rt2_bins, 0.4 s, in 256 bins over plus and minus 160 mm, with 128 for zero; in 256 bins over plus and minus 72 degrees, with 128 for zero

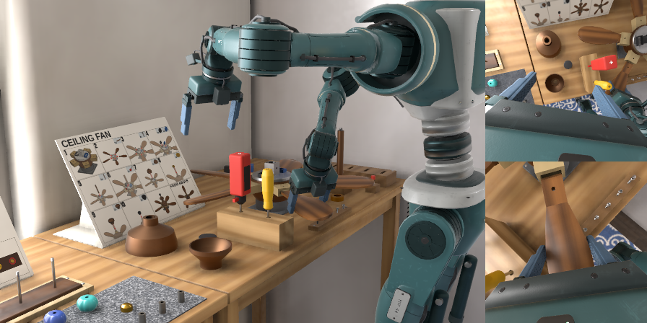R 332 36 859, 37 -31 -88, -59 -81 3, 77. L 446 297 1102, 31 -15 -94, -42 -91 0, 110. Base. Camera -422 1430 1358, 55 -80 -23, -83 -56 -1

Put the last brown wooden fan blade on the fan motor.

0 132 125 128 128 128 128 99 128 128 128 128 128 128 0 128 128 128
